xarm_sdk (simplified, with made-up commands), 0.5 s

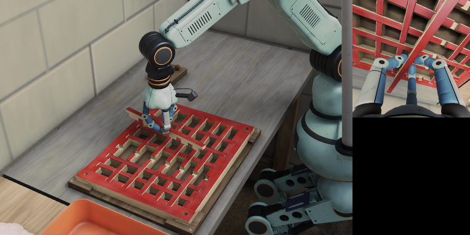R 402 341 92, -2 -5 -100, 37 93 -6, 15, tips 0 -18 147, 11 9 145, -11 9 145. Base. Camera 24 1354 889, 26 -78 -58, -95 -31 0
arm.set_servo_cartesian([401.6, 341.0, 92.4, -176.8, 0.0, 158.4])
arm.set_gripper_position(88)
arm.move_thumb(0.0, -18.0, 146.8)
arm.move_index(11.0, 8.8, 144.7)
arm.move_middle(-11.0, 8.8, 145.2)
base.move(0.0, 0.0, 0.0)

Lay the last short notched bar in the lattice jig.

arm.set_servo_cartesian([378.1, 422.7, 77.5, -176.3, 0.0, 169.2])
arm.set_gripper_position(0)
arm.move_thumb(0.0, -9.7, 143.0)
arm.move_index(6.4, 4.1, 142.0)
arm.move_middle(-5.8, 3.0, 142.2)
base.move(0.1, 0.1, 0.0)
